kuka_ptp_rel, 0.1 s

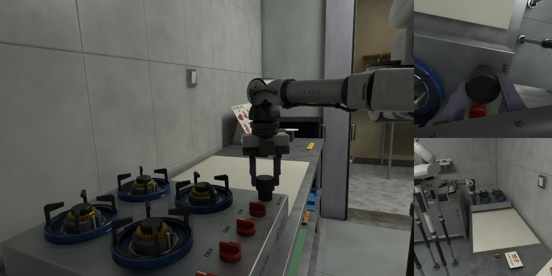R joints -103 95 84 129 82 91 40, 534 228 140, 0 0 -100, -92 -40 0, 46. Torso joints 685. Base. Camera 372 864 372, 44 -88 -18, -90 -44 -5

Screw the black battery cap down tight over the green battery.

PTP_REL {A1 0.08, A2 -0.45, A3 -0.38, A4 0.00, A5 0.08, A6 0.64, A7 11.73}
GRIP(35.7)
